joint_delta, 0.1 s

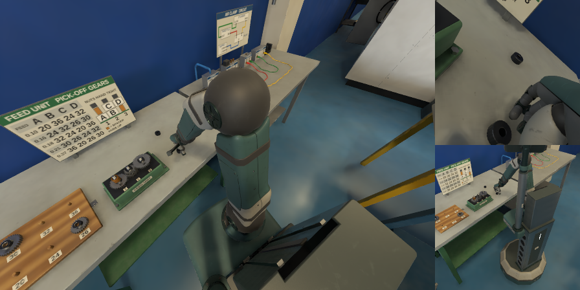R joints -6 9 136 -1 0, 495 61 854, -1 0 -100, 99 10 -1, 23, tips 17 20 107, 17 73 108, 6 44 74. Torso joints 516. Base. Camera 5 133 1462, 53 -33 -78, -53 -85 0

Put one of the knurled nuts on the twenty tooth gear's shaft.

R500518503478499500t500500500i500500500m500500500 B500500500
